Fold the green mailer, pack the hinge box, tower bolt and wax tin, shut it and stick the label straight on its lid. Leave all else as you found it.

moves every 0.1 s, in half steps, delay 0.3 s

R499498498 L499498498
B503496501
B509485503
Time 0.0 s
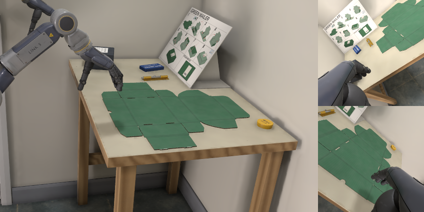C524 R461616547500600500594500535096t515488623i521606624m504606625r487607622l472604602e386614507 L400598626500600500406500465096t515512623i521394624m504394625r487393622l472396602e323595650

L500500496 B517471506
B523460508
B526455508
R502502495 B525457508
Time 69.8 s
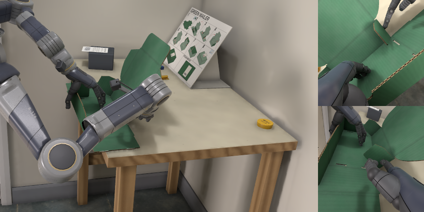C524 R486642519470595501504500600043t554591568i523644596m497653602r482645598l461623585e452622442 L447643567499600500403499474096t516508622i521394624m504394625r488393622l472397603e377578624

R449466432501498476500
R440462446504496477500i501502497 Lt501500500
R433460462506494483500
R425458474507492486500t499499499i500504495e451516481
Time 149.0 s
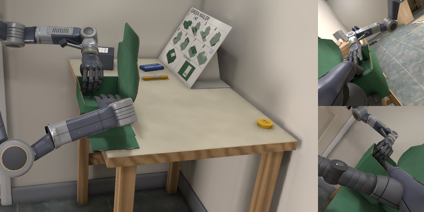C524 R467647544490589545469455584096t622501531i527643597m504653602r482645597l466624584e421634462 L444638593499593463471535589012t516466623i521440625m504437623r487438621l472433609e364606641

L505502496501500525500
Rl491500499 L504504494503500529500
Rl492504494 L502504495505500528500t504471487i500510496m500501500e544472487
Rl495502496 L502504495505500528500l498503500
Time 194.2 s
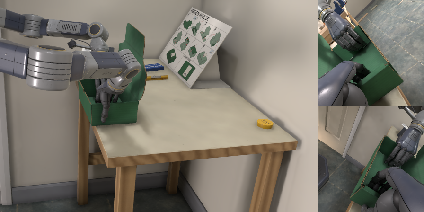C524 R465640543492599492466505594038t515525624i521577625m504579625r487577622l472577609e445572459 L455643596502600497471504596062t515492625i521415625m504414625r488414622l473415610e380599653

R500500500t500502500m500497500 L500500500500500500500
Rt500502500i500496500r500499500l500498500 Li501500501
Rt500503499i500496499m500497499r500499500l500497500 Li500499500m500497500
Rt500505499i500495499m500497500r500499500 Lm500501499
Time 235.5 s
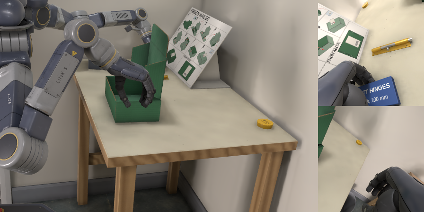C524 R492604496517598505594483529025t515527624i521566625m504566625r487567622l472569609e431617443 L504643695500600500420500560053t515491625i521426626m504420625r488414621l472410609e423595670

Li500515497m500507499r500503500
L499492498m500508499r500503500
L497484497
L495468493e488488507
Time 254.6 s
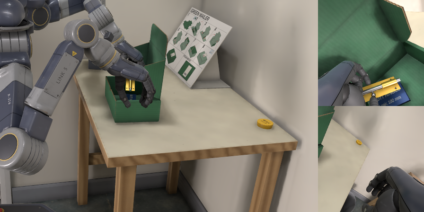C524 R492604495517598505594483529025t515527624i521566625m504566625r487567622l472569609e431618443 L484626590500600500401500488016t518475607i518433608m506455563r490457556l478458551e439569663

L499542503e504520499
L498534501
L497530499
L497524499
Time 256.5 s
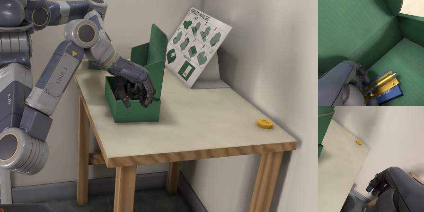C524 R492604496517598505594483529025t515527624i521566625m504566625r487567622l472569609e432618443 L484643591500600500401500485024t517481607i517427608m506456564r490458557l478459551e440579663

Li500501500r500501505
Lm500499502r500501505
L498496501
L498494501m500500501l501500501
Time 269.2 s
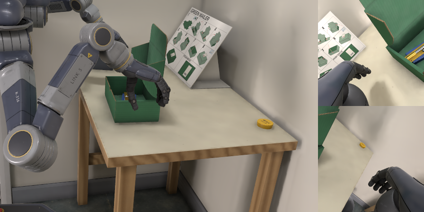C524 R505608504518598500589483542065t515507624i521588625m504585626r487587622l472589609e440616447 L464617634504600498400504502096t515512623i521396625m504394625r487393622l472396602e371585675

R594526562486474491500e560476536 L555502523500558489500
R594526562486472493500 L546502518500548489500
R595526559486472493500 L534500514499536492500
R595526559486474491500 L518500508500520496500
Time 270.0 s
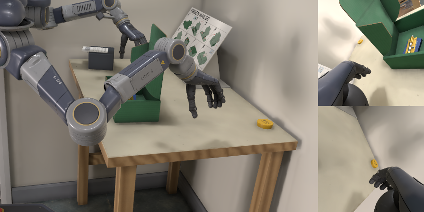C524 R551621532531594486561492579072t515503624i521590625m504590626r487591622l472592608e468604465 L483618641511599491421514560096t515512623i521396625m504394625r487393622l472396602e386595676

R586522554486476493500e540460596
R566518542489480494500e530464587
R546510529493486494500
R525504514
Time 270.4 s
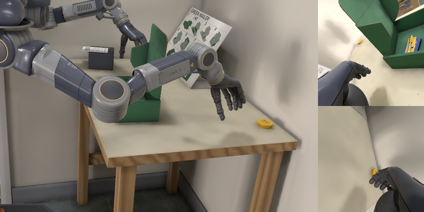C524 R569626543536592483547498588072t515503624i521590625m504590626r487591622l472592608e478595484 L483619641511599491421514560096t515512623i521396625m504394625r487393622l472396602e386595676

R505500502499498498500
hold
hold
R499500498502500499500
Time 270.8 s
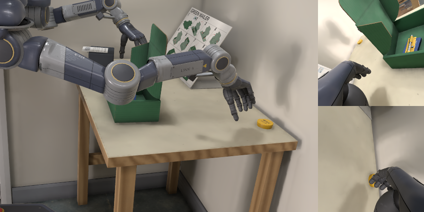C524 R576628547539590482541501591072t515503624i521590625m504590626r487591622l472592608e481591494 L483619642511599491421514560096t515512623i521396625m504394625r487393622l472396602e386595676

hold
L499498496
hold
hold
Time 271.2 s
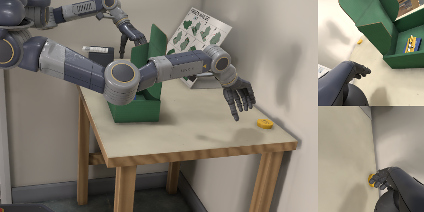C524 R576628547540590482541500591072t515503624i521590625m504590626r487591622l472592608e481591494 L483619642511599491421514560096t515512623i521396625m504394625r487393622l472396602e386595676

R497498497
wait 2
L499498496
R496498495 L500498496 B500500501
R497498493 L502498495 B500500502
R498498490500502500500 L502498495 B500500503
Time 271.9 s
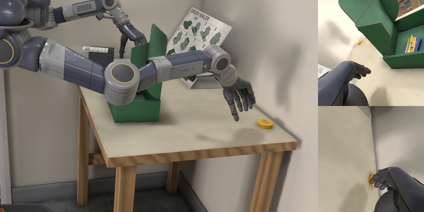C524 R576628547540590482541500591072t515503624i521590625m504590626r487591622l472592608e481591493 L483619641511599491421514560096t515512623i521396625m504394625r487393622l472396602e386595676

R497498488 L504500494500502500500 B500500504
R499500486500502500500 L505500491 B500500505
R497500482 L504498490500502500500 B500499506
R498498479500504500500 L506498489500504500500 B500499507
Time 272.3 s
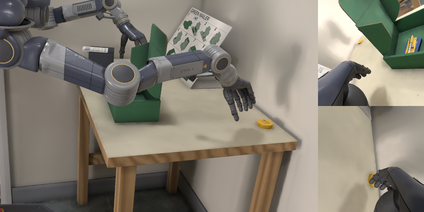C524 R576628547540590482541500591072t515503624i521590625m504590626r487591622l472592608e481592493 L483619641511599491421514560096t515512623i521396625m504394625r487393622l472396602e386595677

R499498475 L510498487500504500500 B500499508
R497498475500504500500 L511498485500504500500 B500500509
R496498474500504500500 L511498485500504500500 B500500510
R497498471500504500500 L511498485500504500500e519492503 B500499511
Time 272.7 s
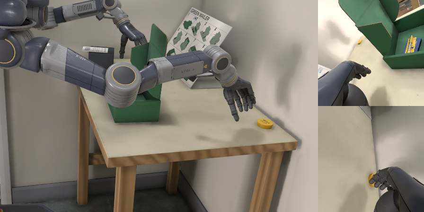C524 R576628546540590482541500591072t515503624i521590625m504590626r487591622l472592608e482592492 L483619641511599491421514560096t515512623i521396625m504394625r487393622l472396602e387595677

R497498467500504500500 L513498484502504499500e519494503 B499499512
R498500462500506500500 L516498481501506497500e524498501 B499499513
R496500463500506500500 L518498480499506498500e527496502 B500499514
R498498462500506500500 L518498480500506500500 B500499515
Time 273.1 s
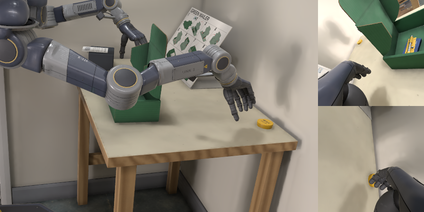C524 R576628547540590482541500591072t515503624i521590625m504590626r487591622l472592608e483594491 L483619641511599492421513560096t515512623i521396625m504394625r487393622l472396602e386594677

R498500458500506500500 L519498477500506500500 B500499516
R497498456500506500500 L519498477500506500500 B500499516
R497498454500508500500 L518498475500506500500 B500499517
R496498452500508500500e492502469 L520498475500508500500 B500499518
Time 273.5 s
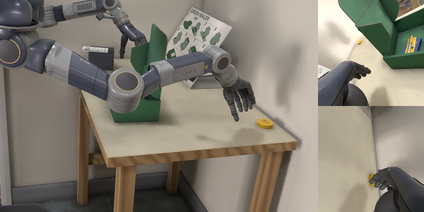C524 R576628547540590482541500591072t515503624i521590625m504590626r487591622l472592608e484596489 L483619641511599491421514560096t515512623i521396625m504394625r487393622l472396602e386593677

R496498452500506500500e492502469 L522500474500508500500 B500499519
R499498449500508500500e491504471 L524500473500508500500 B500499519
R498500447500508500500e491506471 L524498473500508500500 B499498520
R496498446500508500500 L524498473501508497500 B499498520
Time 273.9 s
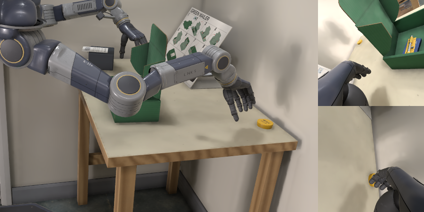C524 R576628547540590482541500591072t515503624i521590625m504590626r487591622l472592608e485597487 L483619641511599491421514560096t515512623i521396625m504394625r487393622l472396602e386592677

R495498444500508500500 L525498471501508497500 B500499521
R497498443500508500500 L525498471500508500500 B500499522
R497500445500510500500 L527500472500508500500 B500498522
R499500442500510500500 L527498470500508500500e540492497 B500498522
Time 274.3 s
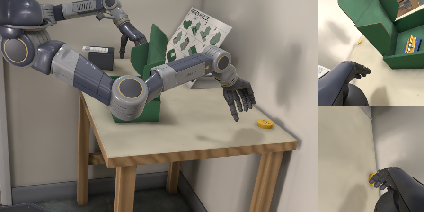C524 R576628546540590482541500591072t515503624i521590625m504590626r487591622l472592608e487599486 L483618641511599492422514560096t515512623i521396625m504394625r487393622l472396602e385592677

R497498439500510500500 L528498467500510500500e540490497 B500499523
R495498439500510500500 L528498467500510500500e542492496 B499499524
R495498439500508500500 L527500470499508498500 B499498524
R497498439500508500500 L526498468499510498500 B500498524
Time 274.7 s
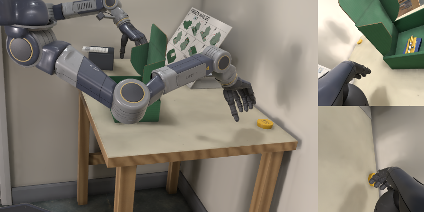C524 R576628546540590482541500591072t515503624i521590625m504590626r487591622l472592608e488601485 L483618641511599492421513560096t515512623i521396625m504394625r487393622l472396602e385590676

R499498438500510500500e484502465 L530498467500510500500 B500498524
R499500438500510500500 L530500468500510500500 B500499524
R496498437500510500500 L528500467500510500500 B500499524
R494498438500510500500 L528498467500508500500 B500498524
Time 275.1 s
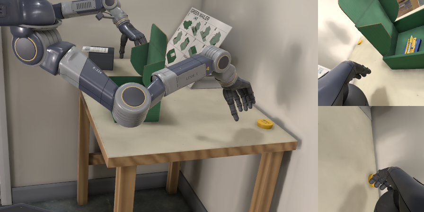C524 R576628546540590482541500591072t515503624i521590625m504590626r487591622l472592608e489602484 L483618641511599491421514560096t515512623i521396625m504394625r487393622l472396602e385590674

R496498437500510500500 L529498469501508497500e540492493 B499498524
R496498437500510500500 L530498467501510497500e540490493 B499498525
R496498437498510501500 L528498467500510500500 B500498525
R497498439498510501500 L528500467500510500500 B500498524
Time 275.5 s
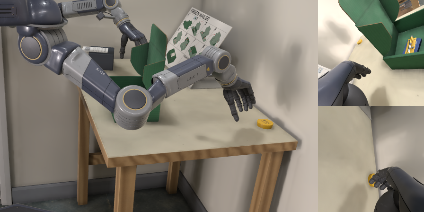C524 R576628546540590482541500591072t515503624i521590625m504590626r487591622l472592608e490605484 L483619641511599492421514560096t515512623i521396625m504394625r487393622l472396602e384589672

R497500439500510500500 L529500469500510500500 B500499524
R494500438500510500500 L527498470500510500500 B500499524
R495496439500510500500e480502467 L527498470499508498500 B500499524
R496498441500510500500 L527500470499508498500 B499498523
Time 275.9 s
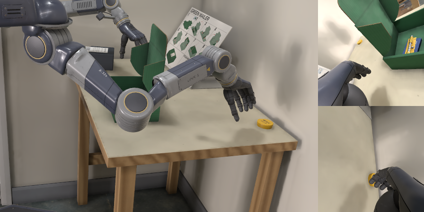C524 R576628546540590482541500591072t515503624i521590625m504590626r487591622l472592608e491607485 L483619641511599492421513560096t515512623i521396625m504394625r487393622l472396602e384588670

R498498441500508500500 L526498468500510500500 B499498523
R498498441500508500500 L526498468500510500500e539492489 B500498523
R497498443500510500500 L527498470500508500500e539490489 B500499522
R496498446498510501500 L526500473500508500500e536496488 B500499522
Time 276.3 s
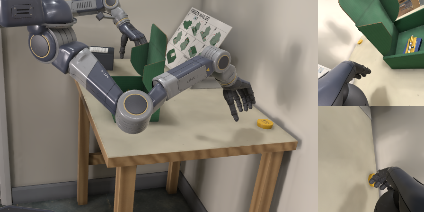C524 R576628546540590483541500591072t515503624i521590625m504590626r487591622l472592608e491608485 L483618641511599491422514560096t515512623i521396625m504394625r487393622l472396602e384588667

R496498446498508501500 L524498473499508498500e536498488 B500499521
R496498448500508500500 L522498474499508498500 B500498521
R496498448500508500500 L522500474500508500500 B500498520
R497498449500508500500 L522500474502508499500 B500499520
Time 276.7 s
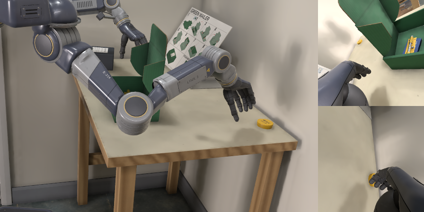C524 R576628547540590482541500591072t515503624i521590625m504590626r487591622l472592608e491609487 L483618641511599491421514560096t515512623i521396625m504394625r487393622l472396602e383586664

R498498451500508500500 L522498474502508499500 B499499519
R495496455500506500500 L519498477500506500500 B499499518
R495496455499506498500 L519498477500506500500 B500499517
R498498458500508500500 L519498477499506498500 B500499517
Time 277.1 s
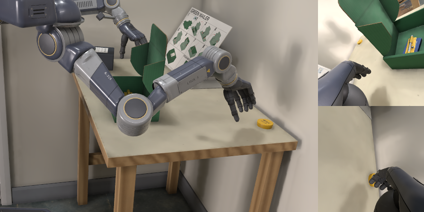C524 R576628547539590482541500591072t515503624i521590625m504590626r487591622l472592608e491611488 L483619641511599492421514560096t515512623i521396625m504394625r487393622l472396602e383586661

R497500460500508500500e489498483 L518500480499506498500 B500499516
R495498461500506500500 L516500481500506500500 B500499515
R496496463500504500500 L514498481500506500500 B500499514
R497498467500504500500 L514498481500506500500e524492490 B500499513
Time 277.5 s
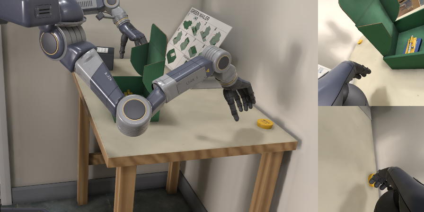C524 R576628547540590482541500591072t515503624i521590625m504590626r487591622l472592608e491612489 L483619641511599491421514560096t515512623i521396625m504394625r487393622l472396602e383586658

R498498468500506500500 L512498482500506500500e520490492 B500499512
R497498471500506500500 L511498485 B500499512
R498498473 L510498487500504500500 B499499511
R497498475500504500500 L508498488500504500500 B499499509
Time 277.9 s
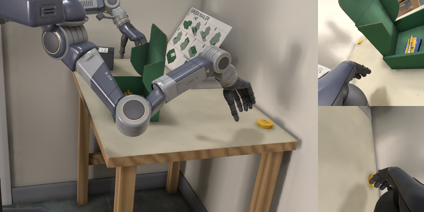C524 R576628547540590482541500591072t515503624i521590625m504590626r487591622l472592608e490613490 L483619641511599491421514560096t515512623i521396625m504394625r487393622l472396602e383584656

R497498477500504500500 L508498488501504497500 B500500508
R498496479 L508498488 B500500508
R498498484500502500500 L506500493500502500500 B500499507
R497498486 L504498494 B500499506
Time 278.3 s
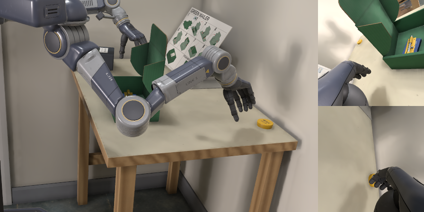C524 R576628547540590482541500591072t515503624i521590625m504590626r487591622l472592608e490613491 L483618641511599492421514560096t515512623i521396625m504394625r487393622l472396602e383584654

R497498488500502500500 L503498492500502500500 B500500504
R497498493 L502498495 B500500503
R496496495499502498500 L499498496 B500500502
R497498497
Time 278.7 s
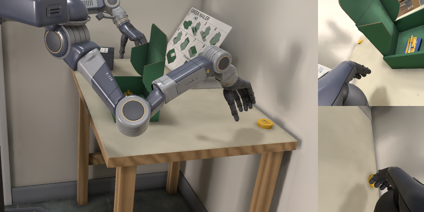C524 R576628547540590483540500591072t515503624i521590625m504590626r487591622l472592608e490614492 L483619641511599492421514560096t515512623i521396625m504394625r487393622l472396602e383584653

R497498497500500500500
hold
hold
R498498501
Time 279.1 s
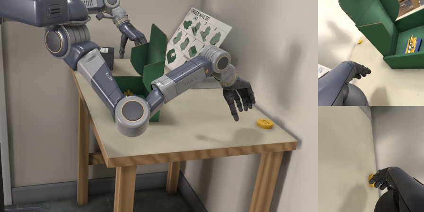C524 R576628547540590482541500591072t515503624i521590625m504590626r487591622l472592608e490614492 L483618641511599492421514560096t515512623i521396625m504394625r487393622l472396602e383584653

hold
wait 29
R513500510499496498500
R532502522499490496500
R555506536499484496500
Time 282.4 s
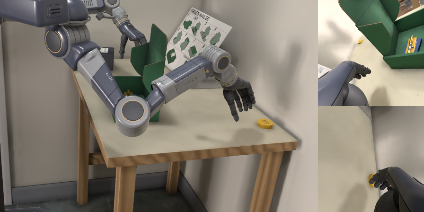C524 R576628547540590482540500591072t515503624i521590625m504590626r487591622l472592608e490614492 L483618641511599492421514560096t515512623i521396625m504394625r487393622l472396602e383584653

R574510550500480494500
R582512555499476492500
R582512554498476490500
R568516546499480492500
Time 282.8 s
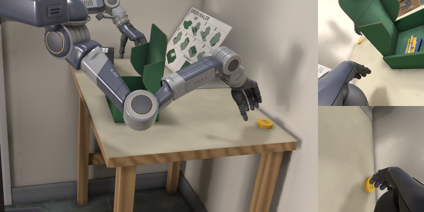C524 R588630555544589486530500595072t515503624i521590625m504590626r487591622l472592608e498609500 L483618641511599492421514560096t515512623i521396625m504394625r487393622l472396602e383584653

R551522536500486494500
R529522519500492496500
R509520505
R499510498499500498500
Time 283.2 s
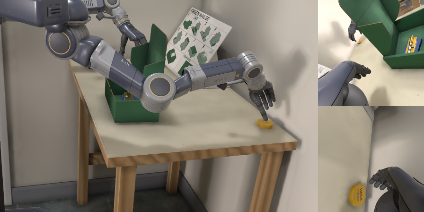C524 R605635566550586493515500599072t515503624i521590625m504590626r487591622l472592608e507602515 L483619641511599492421514560096t515512623i521396625m504394625r487393622l472396602e383584653

R496502500
hold
hold
hold
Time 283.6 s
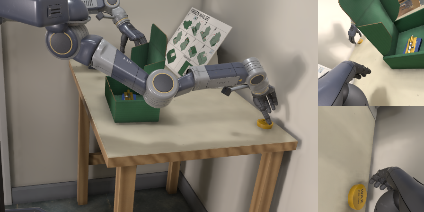C524 R606637566551586493514500599072t515503624i521590625m504590626r487591622l472592608e508602517 L483618641511599492421514560096t515512623i521396625m504394625r487393622l472396602e383584653

hold
hold
R496494500
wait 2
R497498499
hold
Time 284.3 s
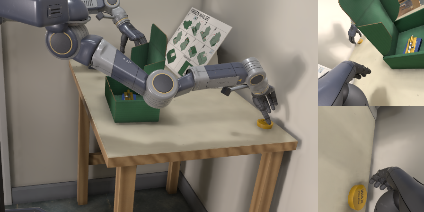C524 R605637566551586493514500599072t515503624i521590625m504590626r487591622l472592608e507602517 L483618641511599492421514560096t515512623i521396625m504394625r487393622l472396602e383584653

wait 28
R496504500
R494514500
R494522500
R494524500e497506499
R494518500
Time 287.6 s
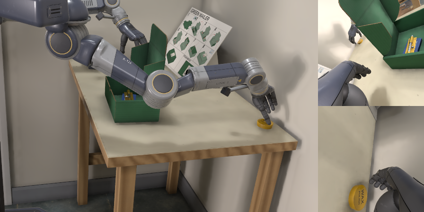C524 R605639566551586493514500599072t515503624i521590625m504590626r487591622l472592608e507603517 L483618641511599492421514560096t515512623i521396625m504394625r487393622l472396602e383584653

R495510498
R497504499
hold
hold
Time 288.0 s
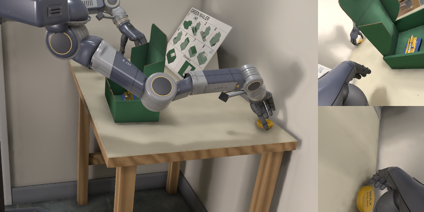C524 R605643566551586493514500599072t515503624i521590625m504590626r487591622l472592608e506605516 L483618641511599492421514560096t515512623i521396625m504394625r487393622l472396602e383584653

Rt500504500i500497500m500497500r500497500l500497501
Rt500506500i500495500m500495500r500495500l500495501
hold
Rt500505500i501494500m500495500r500495500l500495500
Rt500505500i501494500m500495500r500495500l500495500
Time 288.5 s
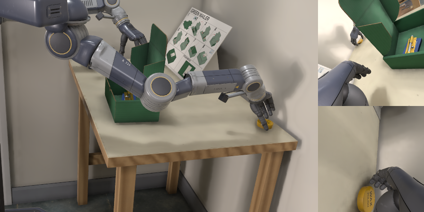C524 R605643566551586493514499599069t515505624i520589625m504589626r487590622l472591609e506605516 L483618641511599492421514560096t515512623i521396625m504394625r487393622l472396602e383584653

Ri501494500m500495500r500495500l500495500
Rt500504500i501494500m500495500r500495500l500495500
Rt500504500i501494500m500495499r500495500l500496500
Rt500504500m500494499r500495500l500495500
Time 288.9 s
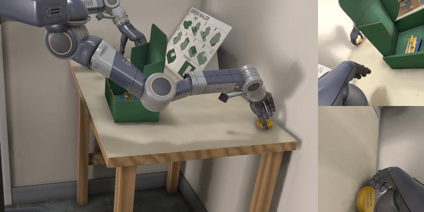C524 R605643567551586493514499599057t515512624i520586625m504582626r487582622l472583609e506605516 L483618641511599492421514560096t515512623i521396625m504394625r487393622l472396602e383584653

Rt500499500i500494501m500499500r500495500l500495500
Rr500495500l500495500
Rr500495500l500495500
Ri501496500r500495500l500495500
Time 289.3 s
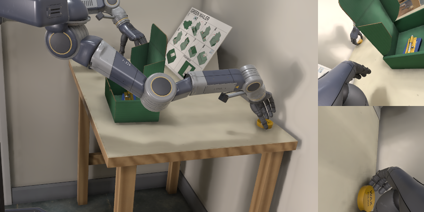C524 R605643567551586493514499599053t515513624i521583625m504578625r487577622l472578609e506605516 L483618641511599492421514560096t515512623i521396625m504394625r487393622l472396602e383584653

Ri501495500r500495500l500495500
Rr500495500l501495500
Rr500495500l501495500
Rr500495500l500495500
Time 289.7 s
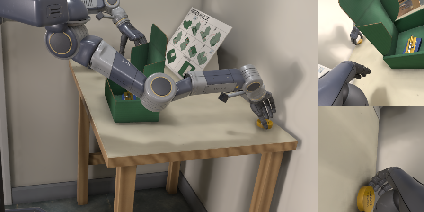C524 R605643567551586493514499599053t515512624i520581626m504579626r487570622l472571609e506605516 L483618641511599492421514560096t515512623i521396625m504394625r487393622l472396602e383584653

Ri501494500r500495500l500495500
Rr500495500l500495500
Rr500495500l500495500
Rt501509499i500497499m500498499r500511500l500512500
